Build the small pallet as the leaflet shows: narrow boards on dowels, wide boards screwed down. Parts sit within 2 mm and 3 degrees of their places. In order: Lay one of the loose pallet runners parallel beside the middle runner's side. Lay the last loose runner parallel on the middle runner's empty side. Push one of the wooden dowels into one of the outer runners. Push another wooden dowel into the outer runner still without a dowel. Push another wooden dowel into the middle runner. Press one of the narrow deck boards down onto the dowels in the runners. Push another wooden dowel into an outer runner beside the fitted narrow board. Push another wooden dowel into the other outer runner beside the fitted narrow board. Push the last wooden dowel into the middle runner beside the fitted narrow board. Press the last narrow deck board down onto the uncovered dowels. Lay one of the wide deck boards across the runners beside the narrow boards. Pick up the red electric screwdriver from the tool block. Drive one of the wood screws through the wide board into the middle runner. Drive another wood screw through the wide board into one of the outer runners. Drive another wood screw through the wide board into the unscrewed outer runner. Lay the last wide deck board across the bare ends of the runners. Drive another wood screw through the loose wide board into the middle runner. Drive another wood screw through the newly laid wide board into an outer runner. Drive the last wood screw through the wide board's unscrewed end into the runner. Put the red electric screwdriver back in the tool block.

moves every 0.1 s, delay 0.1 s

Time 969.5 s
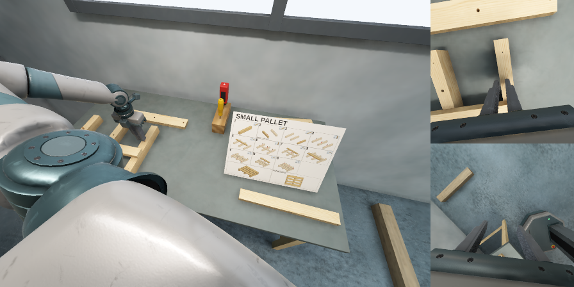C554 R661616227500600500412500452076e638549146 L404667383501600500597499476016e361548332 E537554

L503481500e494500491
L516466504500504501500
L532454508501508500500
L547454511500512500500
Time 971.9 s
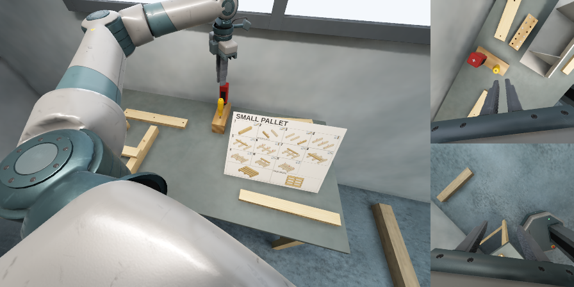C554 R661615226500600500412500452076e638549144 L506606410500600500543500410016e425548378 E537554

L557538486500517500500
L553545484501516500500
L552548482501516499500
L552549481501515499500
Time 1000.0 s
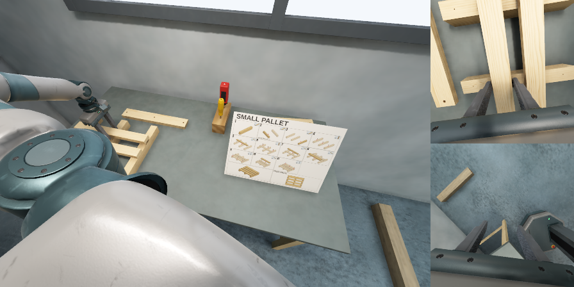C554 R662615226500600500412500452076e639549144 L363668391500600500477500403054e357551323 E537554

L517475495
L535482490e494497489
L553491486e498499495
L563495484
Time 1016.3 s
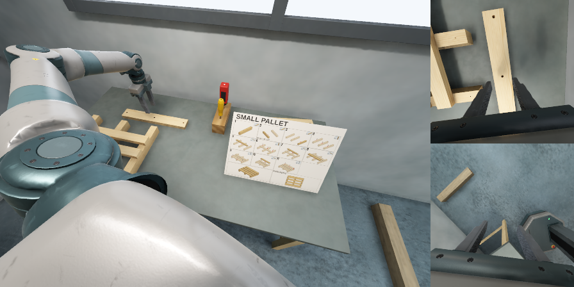C554 R661615226500600500412500452076e638549144 L407660430500600500523500597059e383559355 E537554

hold
L500501499
L500516499
L500533499
L500543499
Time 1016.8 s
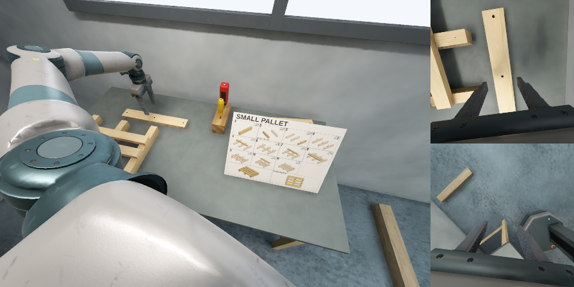C554 R661615226500600500412500452076e638549144 L407661430500600500523500597076e383559356 E537554

L500544499
L500540499
L499534499
L500523499
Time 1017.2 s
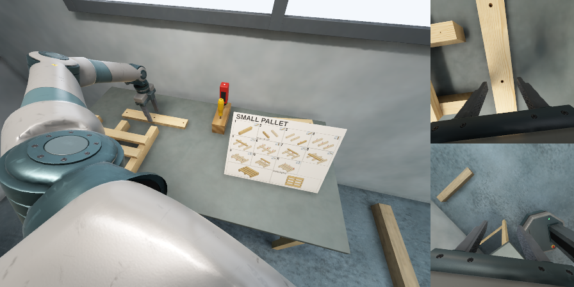C554 R661615226500600500412500452076e638549144 L407674430500600500523500597076e388565358 E537554

hold
hold
L499500499
hold
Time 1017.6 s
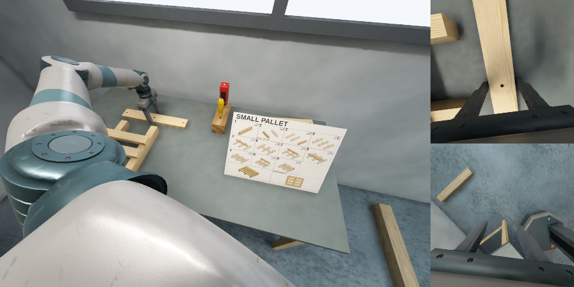C554 R661615226500600500412500452076e638549144 L407681430500600500523500597076e390568360 E537554

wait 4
L499498499
hold
hold
hold
L500499500500500500460
L500499500500500500460
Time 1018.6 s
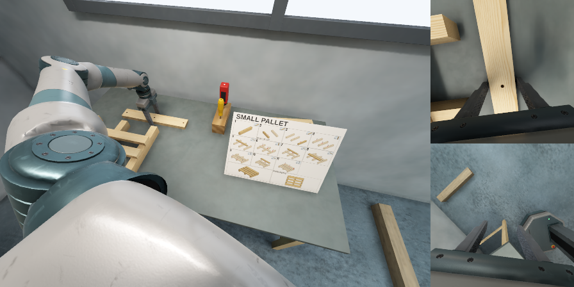C554 R661615226500600500412500452076e638549144 L407681430500600500523500597075e390568359 E537554

L500499499500500499460
L500499499500500499490
L500497499500500500490
L500483499500500500490
L499466499
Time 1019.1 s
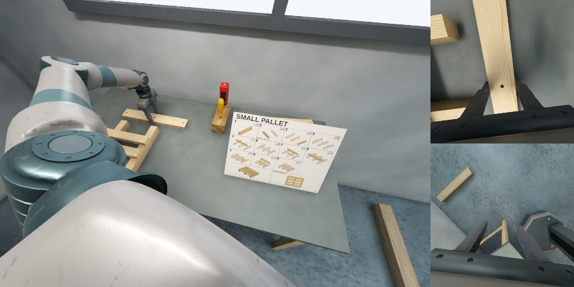C554 R661615226500600500412500452076e638549144 L407681430500600500523500597062e390568359 E537554

L499451499
L498445496
L488452485
L476463471
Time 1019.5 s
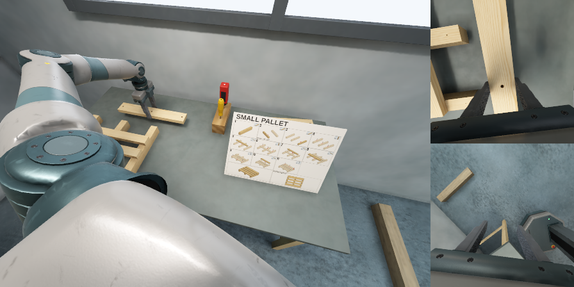C554 R661615226500600500412500452076e638549144 L407667429499600500523500597062e385562357 E537554

L465478459
L458488451
L456495447499498499500e464479459
Re501501502 L455497446e465481457
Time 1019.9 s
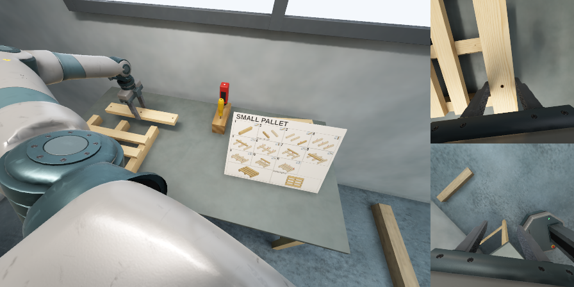C554 R661615226500600500412500452076e638549144 L398660419499600500523500597062e373555346 E537554

L455498446
L455498446500499500500
L455499446500499500500
L455499445
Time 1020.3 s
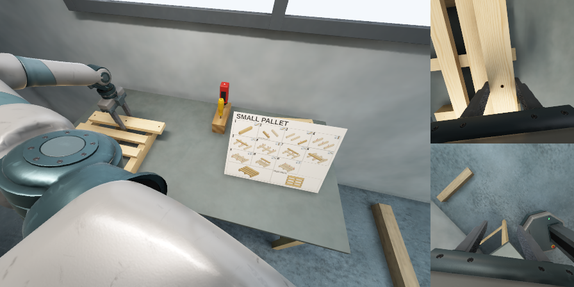C554 R662615226500600500412500452076e639549144 L381659400500600500522500598062e362548332 E537554

L455498446
L455498446e481482457
L454498446e483483457
L456499447e485486458
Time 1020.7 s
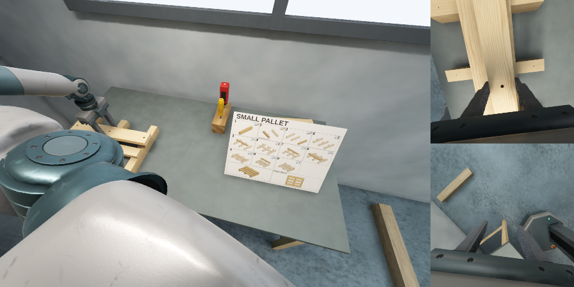C554 R662615226500600500412500452076e639549144 L367660383500600500521500598062e355541318 E537554

L461503453e489488466
L469507462e492494474
L480506475
hold
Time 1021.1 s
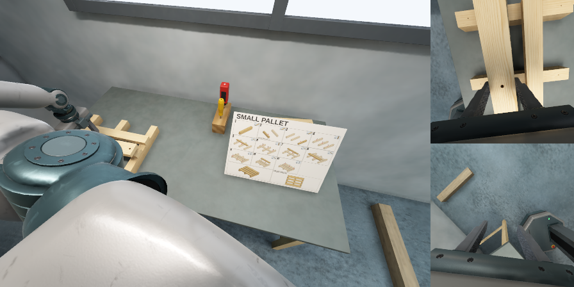C554 R662615226500600500412500452076e639549145 L355661369500600500521500598062e351537307 E537554

hold
hold
hold
L500498486500501500500
L501499474500502500500
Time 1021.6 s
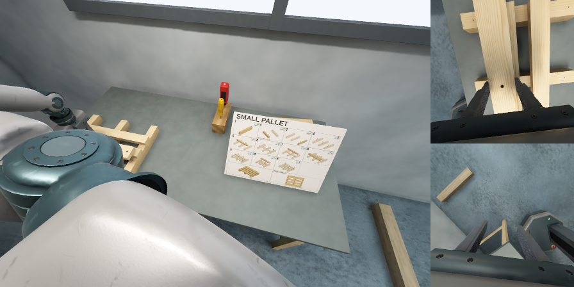C554 R662615226500600500412500452076e639549144 L353662367500600500521500598062e351537304 E537554

L501502466
L502505466
L502510472
L501513479
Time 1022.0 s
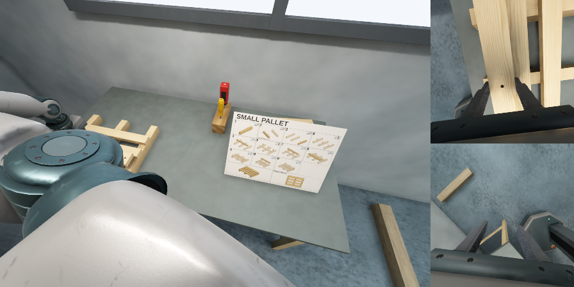C554 R662615226500600500412500452076e639549145 L353663358500600500523500597062e350534300 E537554

L501513487
L500509493
L500506497
L500504499
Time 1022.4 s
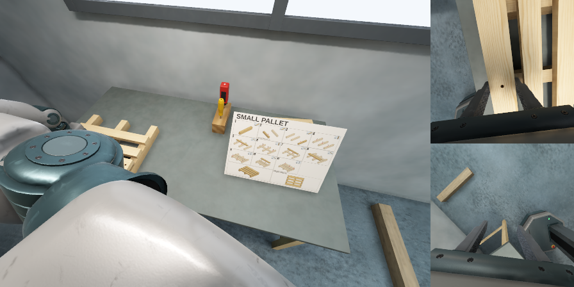C554 R662615226500600500412500452076e639549144 L354667353500600500523500597062e350534299 E537554

L500503499
L500503499
hold
hold
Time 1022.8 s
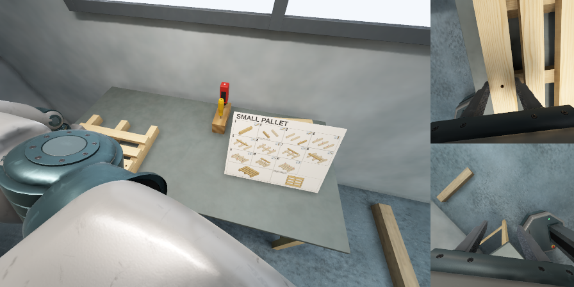C554 R662615226500600500412500452076e639549144 L354669353500600500523500597062e350535300 E537554

hold
hold
hold
L500499499500500500511
hold
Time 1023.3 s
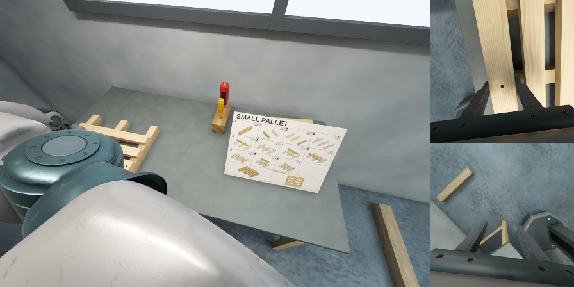C554 R662615226500600500412500452076e639549144 L354669353500600500523500597062e350535301 E537554

hold
hold
L500497500
L501483501500501500500
L506468503500502500500e498487483
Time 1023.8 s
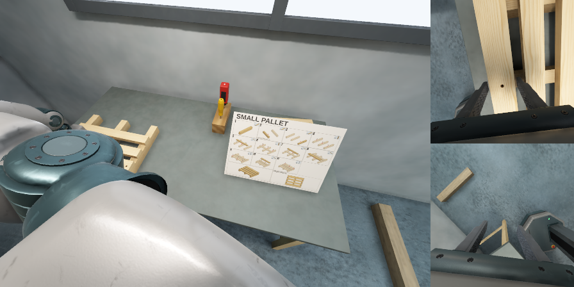C554 R662615226500600500412500452076e639549145 L354669353500600500523500597073e350535301 E537554

L519461509500506500500
L536462517500511499500
L549469524500514499500
L557474529500516500500
